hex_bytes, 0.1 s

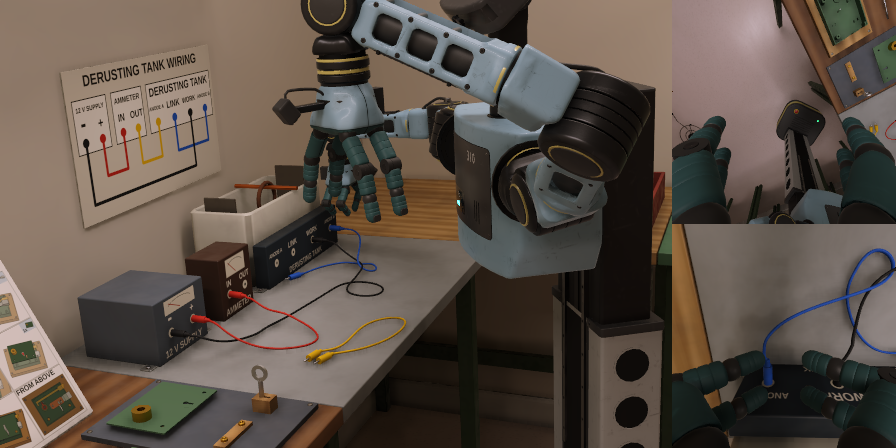R -21 575 2104, 0 100 1, -39 1 -92, 29, tips 19 -23 109, 19 22 109, -19 23 109, -19 -23 109. L 1 255 1012, 0 100 0, -55 0 83, 112, tips 19 66 131, 19 -66 131, -19 -66 131, -19 66 131. Base. Camera 664, -2 27 96, 100 7 0

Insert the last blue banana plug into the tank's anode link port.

7EA92181D7E9804819BCD8008008008008008008008008008008008008017FB801800800800000800800800800800800800800800800800800800800800
